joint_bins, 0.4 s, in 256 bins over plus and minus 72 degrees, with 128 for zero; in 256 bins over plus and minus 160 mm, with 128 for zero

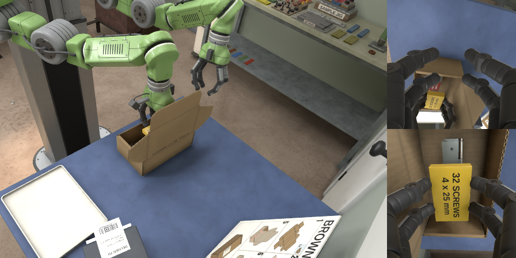R joints -25 3 71 37 50 -137 -103, 533 7 97, 7 0 -100, -100 2 -7, 44, tips 19 -30 146, 18 29 146, -18 29 146, -18 -30 146. L joints 9 -11 87 43 75 -149 -110, 532 215 155, 12 -21 -97, 97 22 8, 30, tips 18 23 147, 18 -23 147, -18 -23 146, -18 23 147. Torso joints 718. Base. Camera 954 -403 700, -41 58 -71, 71 69 16

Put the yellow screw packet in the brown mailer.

128 129 119 130 123 136 122 59 128 128 128 128 128 128 128 128 128 128 128 128 128 128 128 128 128 128 128 61 128 128 128 128 128 128 128 128 128 128 128 128 128 128 128 128
